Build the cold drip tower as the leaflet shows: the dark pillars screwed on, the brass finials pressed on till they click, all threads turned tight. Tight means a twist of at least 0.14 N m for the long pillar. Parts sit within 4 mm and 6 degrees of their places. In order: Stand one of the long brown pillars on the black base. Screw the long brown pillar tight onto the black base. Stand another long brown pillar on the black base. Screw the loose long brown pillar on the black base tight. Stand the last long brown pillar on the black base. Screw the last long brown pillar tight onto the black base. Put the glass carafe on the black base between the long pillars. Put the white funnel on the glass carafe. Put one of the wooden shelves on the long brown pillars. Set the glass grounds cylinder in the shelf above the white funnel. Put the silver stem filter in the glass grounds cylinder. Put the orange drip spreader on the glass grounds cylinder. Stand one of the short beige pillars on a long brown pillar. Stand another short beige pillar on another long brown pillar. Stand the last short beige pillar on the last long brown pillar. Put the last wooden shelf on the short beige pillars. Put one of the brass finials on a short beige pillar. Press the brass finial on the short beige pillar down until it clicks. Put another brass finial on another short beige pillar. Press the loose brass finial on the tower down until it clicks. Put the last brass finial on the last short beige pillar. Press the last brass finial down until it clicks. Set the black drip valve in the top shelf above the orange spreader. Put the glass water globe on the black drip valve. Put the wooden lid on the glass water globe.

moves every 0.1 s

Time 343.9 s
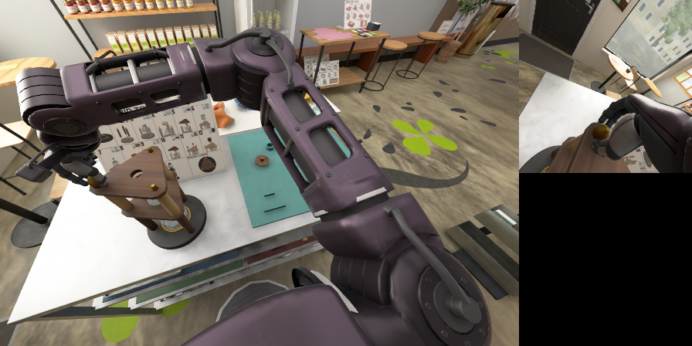C552 R411570297500600501402500520026t513520604i521559605m505559605r492534552l482533548e498525315 E472552

R498485499
R497482499r500500502l500500501
R493486500501500500500l500500501e495492494
R488492501e491495493
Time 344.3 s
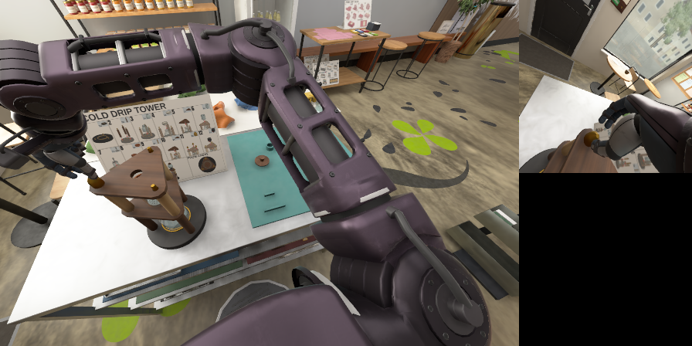C552 R410564298500600501402500520026t513520604i521559605m506559605r492534554l482532549e497522313 E472552

R488498501
R491501501
R495504500
R499505499
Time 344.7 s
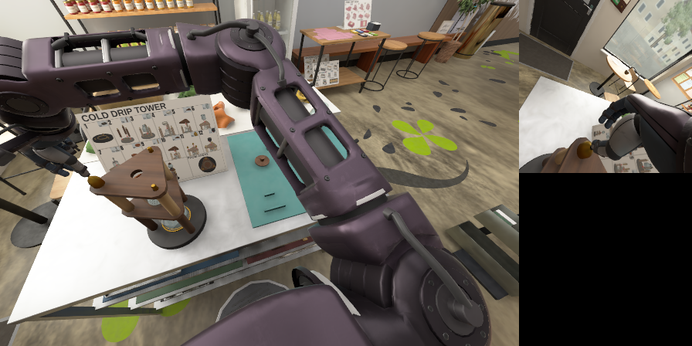C552 R406564298500600501402500520026t513520604i521559605m506559605r492534555l482532550e494523312 E472552

R500507498
R501509499
R500512499
R499513500t499497501
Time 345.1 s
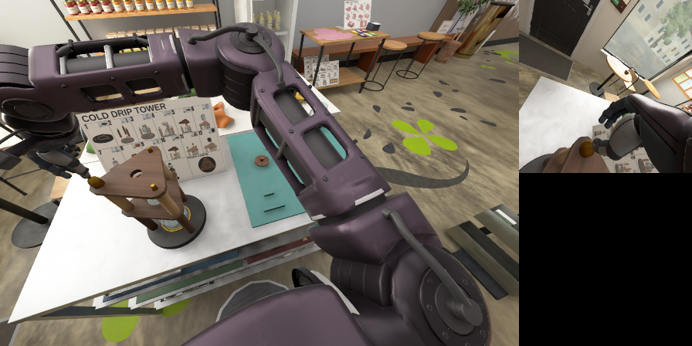C551 R406565298499600501402499520023t512523603i521559605m506559605r492534555l482532550e493524313 E472552

R499513500
R498513501t501494502
hold
Rt502492502
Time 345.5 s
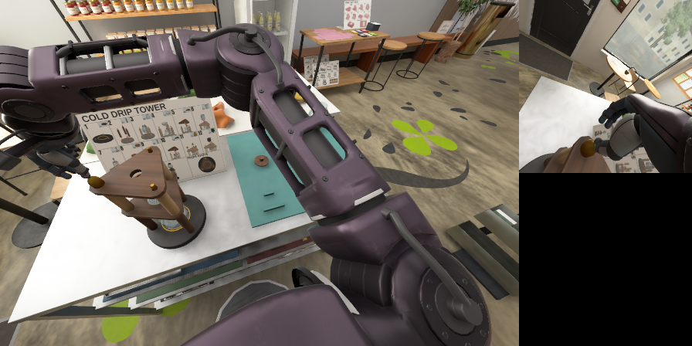C551 R405565298500600501402499520023t511523603i521559605m506559605r492534555l482532550e493524313 E472552

R498512501t502492503
R498505501t502491503
R499498501
R502496500t502492502
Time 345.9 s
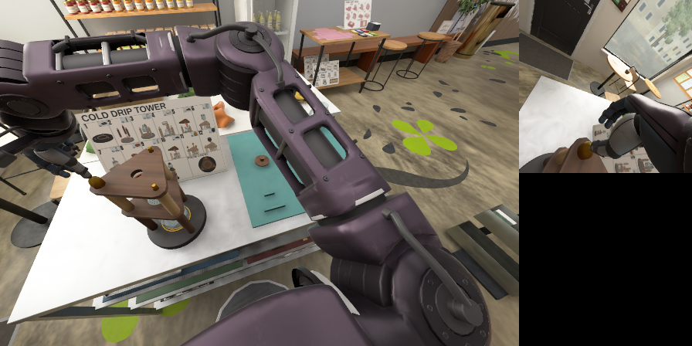C552 R406565298501600501402500520029t513517606i521559605m506559605r492534555l482532550e494523312 E472552

R507494498
R512497496t500502499
R513503495t499505498
R509511497
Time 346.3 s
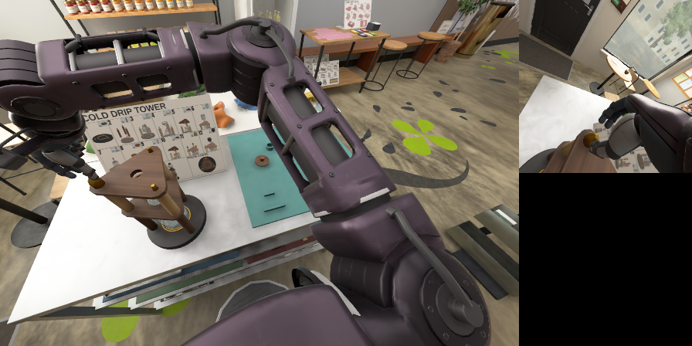C552 R410565297500600502402499520028t513518605i521559605m506559605r492534555l482532550e497522314 E472552

R504517498t499503499
R501516499e501504502
R500511499
R500505498
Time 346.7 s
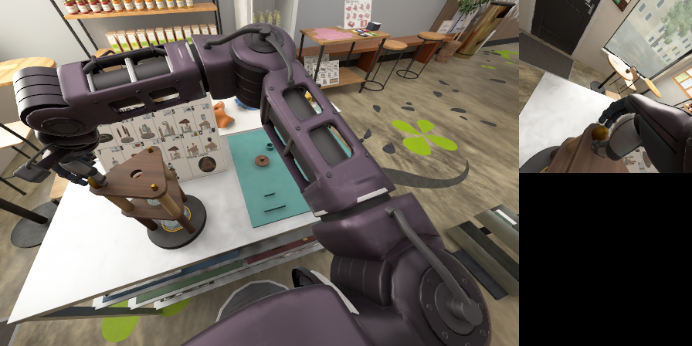C552 R411571297500600501402500520027t513519604i521559605m506559605r492534555l482532550e498524315 E472552

hold
R500500499
Rt500504500i499496500m500495500
R500500499
Rt500504500i500495500m500495500
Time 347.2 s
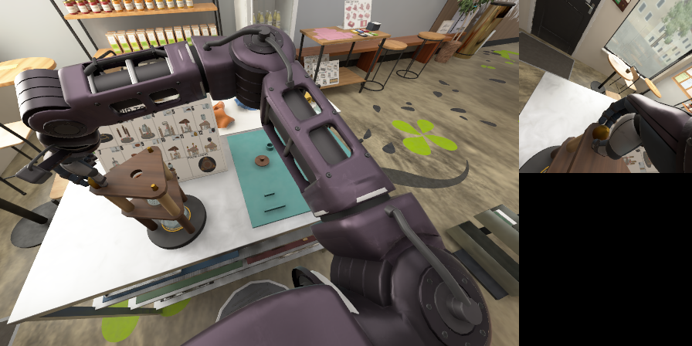C552 R411571297500600501402500520021t513522604i520556605m506556605r492534555l482532550e498524315 E472552

Rt500504500i500496500m500496500
R500500499t500504500
Rt500502500i499500500m500499500
Rt500506498i499498499m499497498r500500499l500501499
Rt501510497i499496499m499495498r500500498l501500498
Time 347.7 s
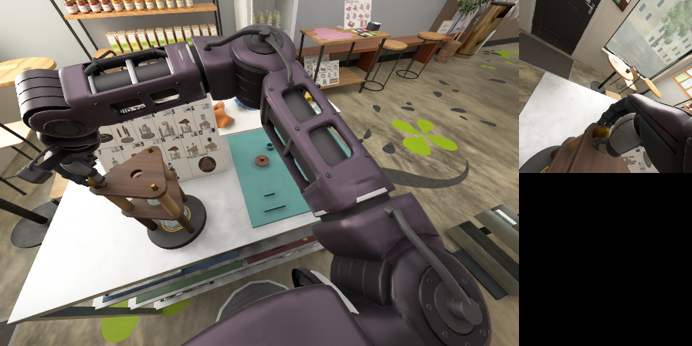C552 R411571297500600501402500520017t513524605i519554605m506554605r492534555l482533550e498524315 E472552

hold
Rt501510497i500494498m500494498r500500498l501500498
Rm500494498r500500498l500500498
R500499499r500500498
R500498499t500510497i499495499r500500498l500500498
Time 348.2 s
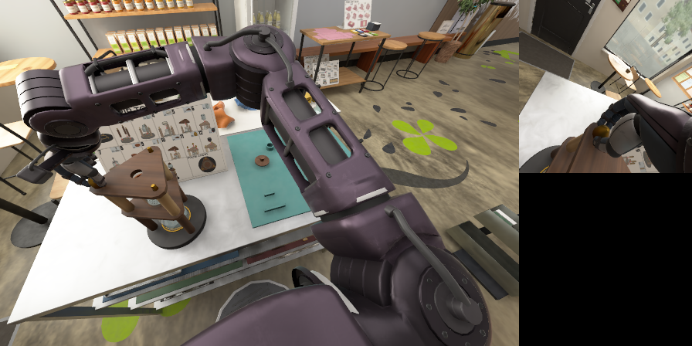C552 R411571297500600501402500520014t513525604i520552605m505553605r492534551l482533546e498524315 E472552

R500497498
R500497498r500500498l500501498
hold
hold
Rr500501498l500501499
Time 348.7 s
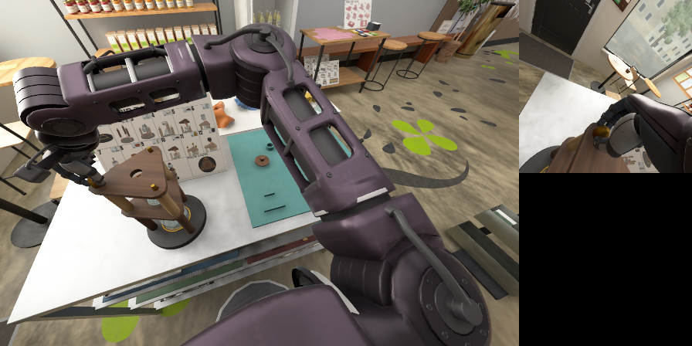C552 R411570297500600501402500520014t513525604i520552605m505553605r492534549l482534544e498524315 E472552

hold
hold
R500501499
R500503499t500508498i499497499m500496498r500501499l500501499
Rt500503500i500499500m500499500r500501500l500500499
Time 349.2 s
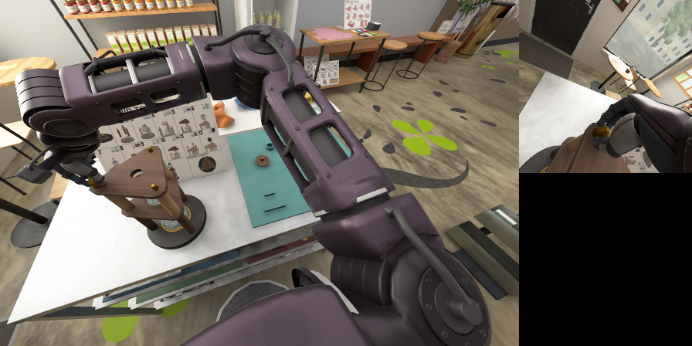C552 R411571297500600501402499520014t513525604i520552605m505553605r492535548l482535543e498524315 E472552

Rt500499500i500501500m500501500r500500501l500500501
Rt500497500i500503500m500503500r500499501l500499501
Rt500495500i500505500m500505500r500499500
Rt500489500i500512500m500511500r500500502l501499502
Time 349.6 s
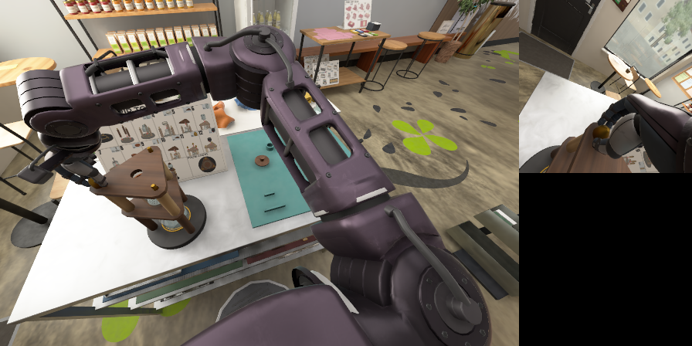C552 R411571297500600501402500520020t512522604i520555605m505556605r492535548l482534544e498525315 E472552

Rt500492500i500510500m500509500r500500503l501498503
Rr500499503l501499505
Rt500499500i500502500r499500502
Rr499500502
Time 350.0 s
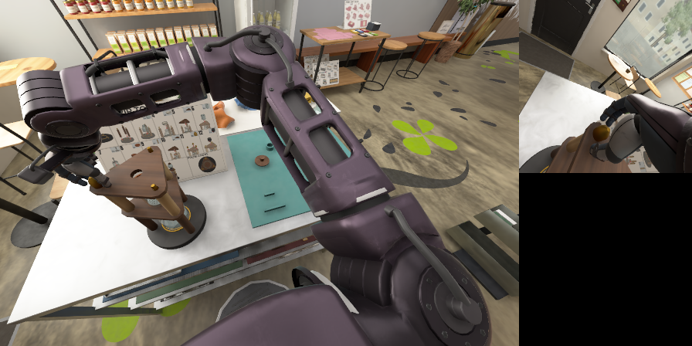C552 R411571297500600501402500520037t512514604i520564605m505564605r492534551l482533548e498525315 E472552

Rr500500502
Rl500500501
Rr500500502l500500501
hold
R500498498
R500491498r500500501
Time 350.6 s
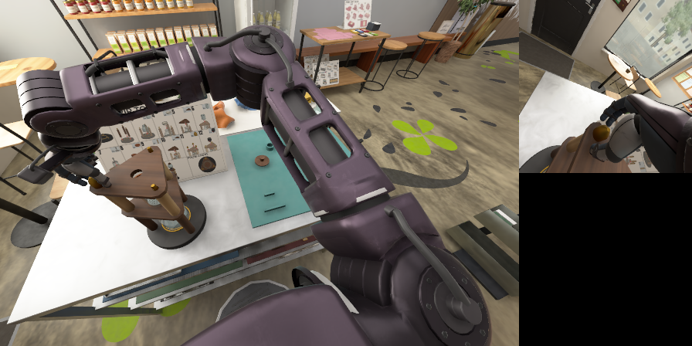C552 R411571297500600501402500520037t512515604i520564605m505565605r492534554l482533550e498524315 E472552

R500483499
R504477501500501500500r500499501
R510475505500503500500
R522483511500505500500
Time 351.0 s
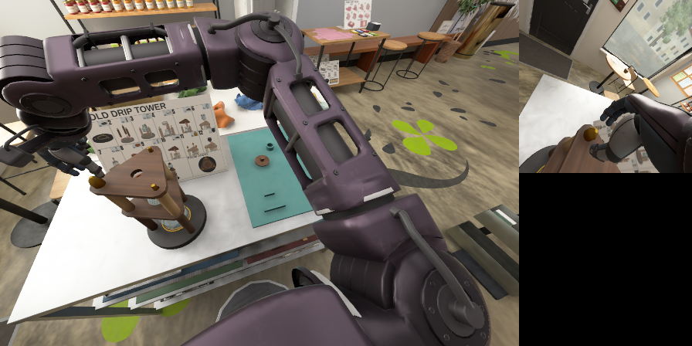C552 R413562298500600501402499522037t512515604i520564605m505565605r492534555l482533550e501520315 E472552

R533495516500507500500e532492509
R541503521500508500500
R545508524500509500500
R546511525500510500500
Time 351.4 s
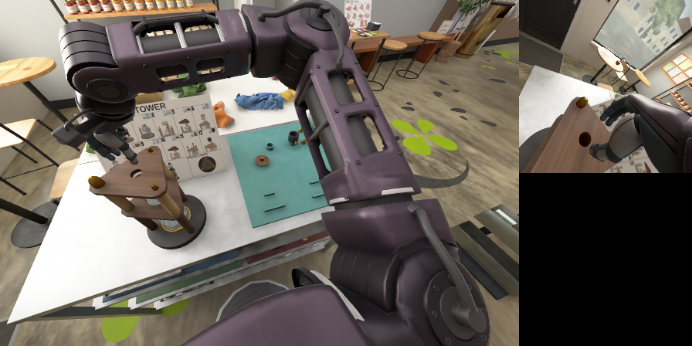C552 R430562307499600502406499533037t512515604i520564605m505565605r492534556l482533550e517519319 E472552

R546512524499510499500
R543511522499509499500e543506504
R538511520500508499500
R527508514501506499500
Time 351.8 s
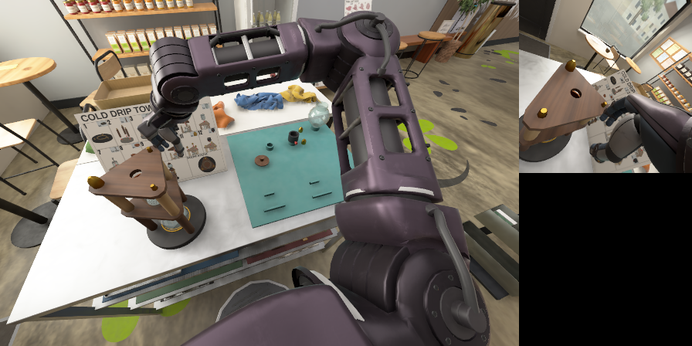C552 R449567318499600501411499546037t512515604i520564605m505565605r492534556l482533550e536523322 E472552

R516506508500504499500
R507503503
hold
hold
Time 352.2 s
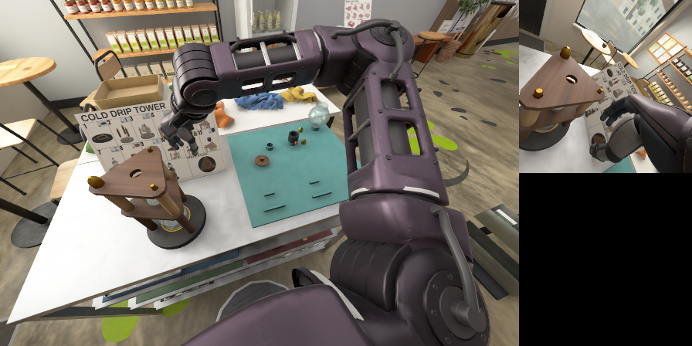C552 R453569320500600501413500549037t512515604i520564605m505565605r492534556l482533550e540524322 E472552

hold
hold
B500499501
B498492508
B494480521
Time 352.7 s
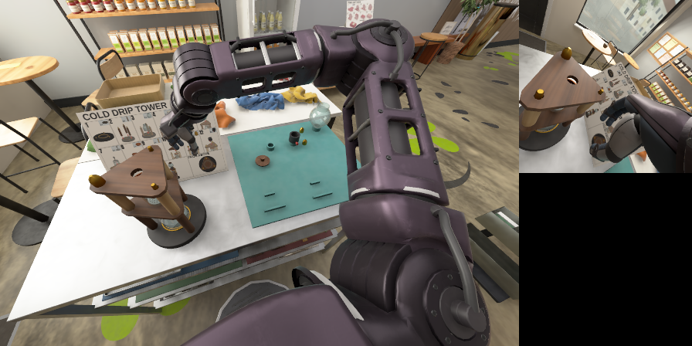C552 R454569321501600501413500549037t512515604i520564605m505565605r492534556l482533550e541524322 E472552

B490466536
B487455547
B486449552
B486448553
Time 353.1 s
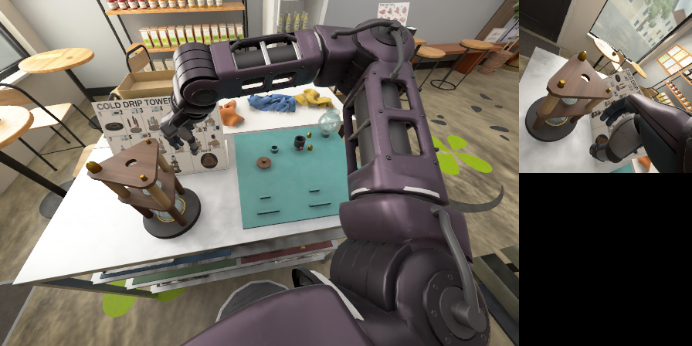C552 R453569321500600501413500549037t512515604i520564605m505565605r492534556l482533550e539524321 E472552

R499500500 B488453549
B490462540
B493475527
B496488513
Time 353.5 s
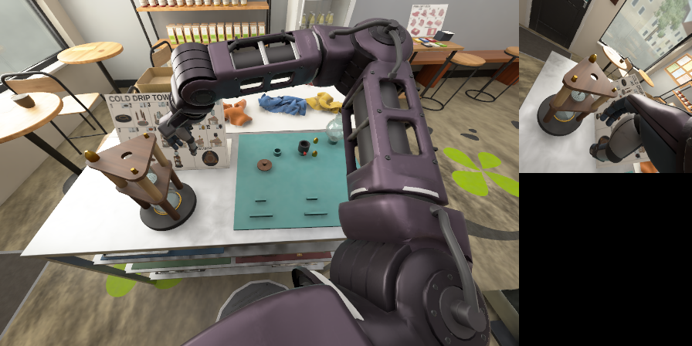C552 R452569320500600501413500549037t512515604i520564605m505565605r492534556l482533550e538524321 E472552

B495491510
B489483521
B481470538
B475459549
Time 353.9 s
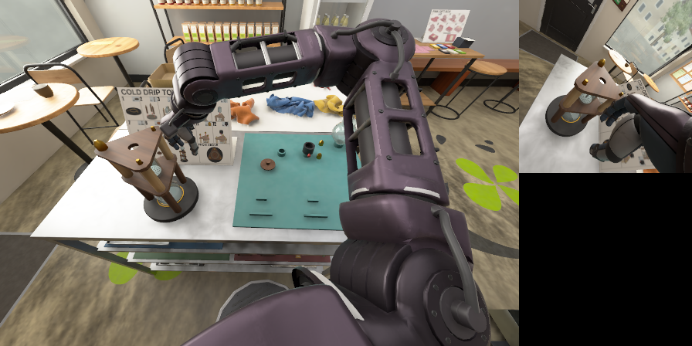C552 R454569320501600501413500549037t512515604i520564605m505565605r492534556l482533550e541524322 E472552

B472453556
B472453556
B475458550
B481468540
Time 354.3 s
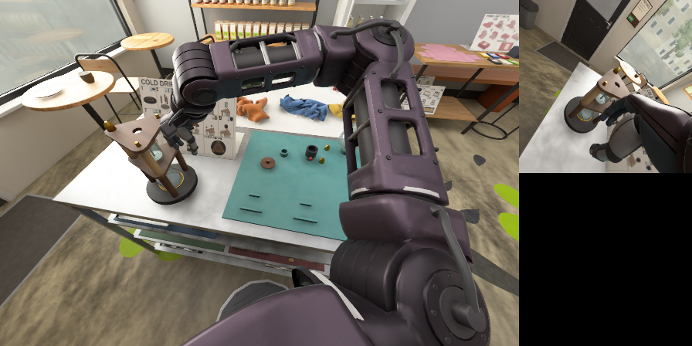C552 R453569321500600501413499549037t512515604i520564605m505565605r492534556l482533550e539524322 E472552

B489481524
hold
hold
hold
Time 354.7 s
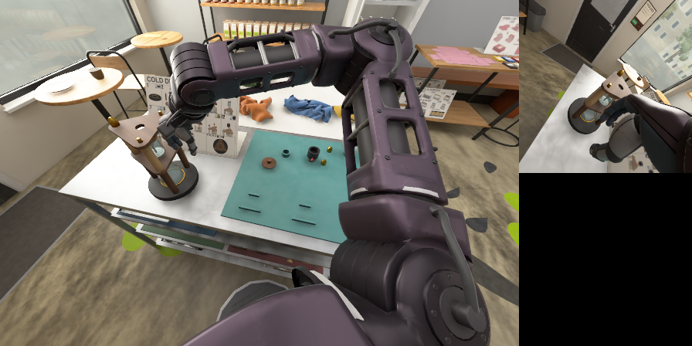C552 R453569320500600501413500549037t512515604i520564605m505565605r492534556l482533550e540524322 E472552

hold
hold
hold
hold
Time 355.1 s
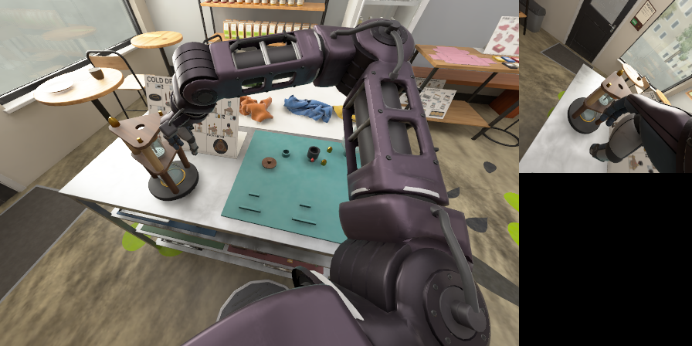C552 R453569321500600501413500549037t512515604i520564605m505565605r492534556l482533550e540524322 E472552

hold
R505502502500501500500
R514504506500503500500
R526508513500506500500
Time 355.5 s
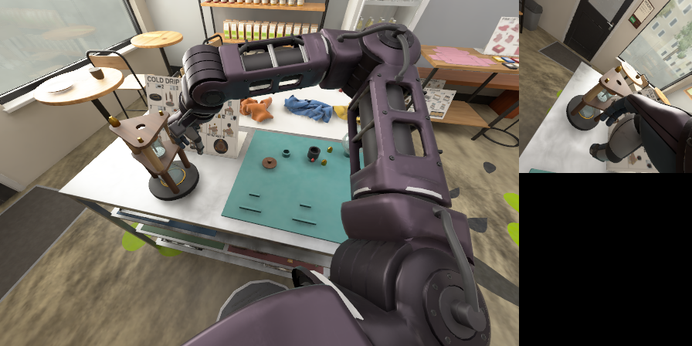C552 R458570323500600501414500552037t512515604i520564605m505565605r492534556l482533550e543525322 E472552

R535511519500508500500
R542513522500509500500
R545515523500509500500e542513488
R546516524500510499500
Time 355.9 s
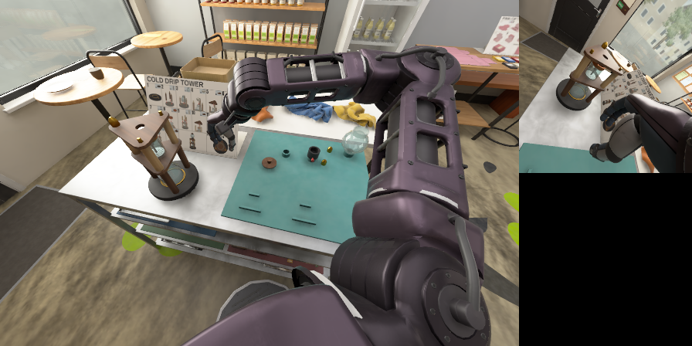C552 R476576333500600501422499563037t512515604i520564605m505565605r492534556l482533550e560531319 E472552

R545515524500510499500
R545515525500510500500
R545515524500510500500
R546515525500510499500
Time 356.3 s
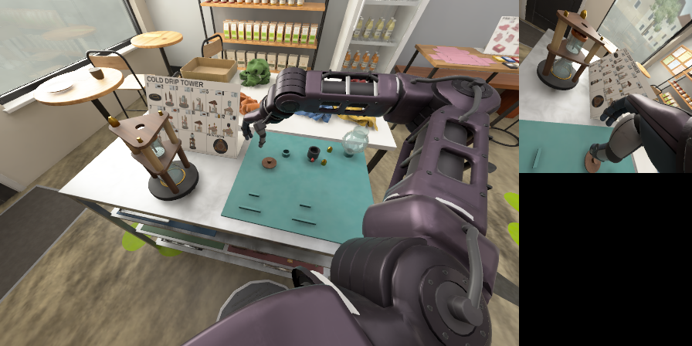C552 R496583345500600500433500574037t512515604i520564605m505565605r492534556l482533550e576539311 E472552

R545514524501510499500
R545514524501510499500
R546515525500510500500
R545515525500510500500
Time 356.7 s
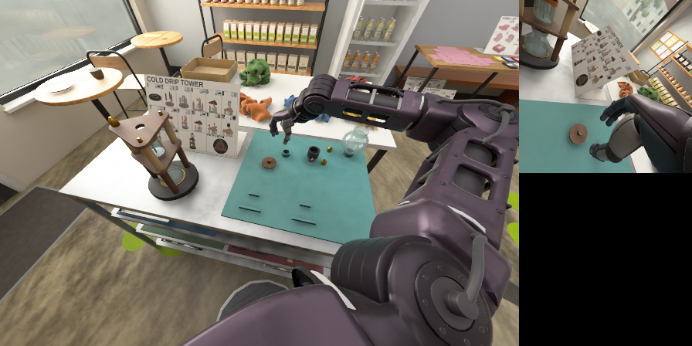C552 R516590356500600500444500583037t512515604i520564605m505565605r492534556l482533550e586545303 E472552

R545515524500510499500
R545515525500510499500
R546515525500510500500
R546515525501510500500
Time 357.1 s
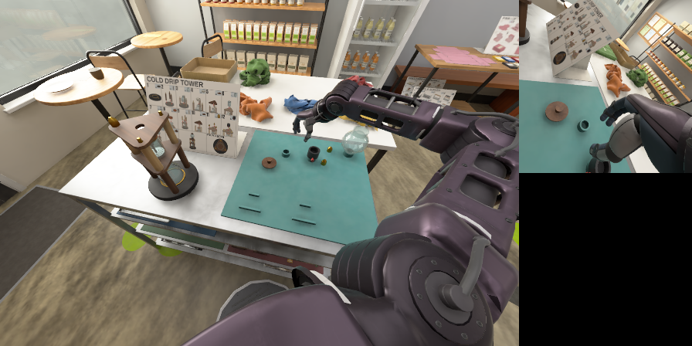C552 R536597367500600500457500590037t512515604i520564605m505565605r492534556l482533550e591548297 E472552

R545514525501510499500
R545514525500510499500
R545514525500510500500
R545515525501510500500
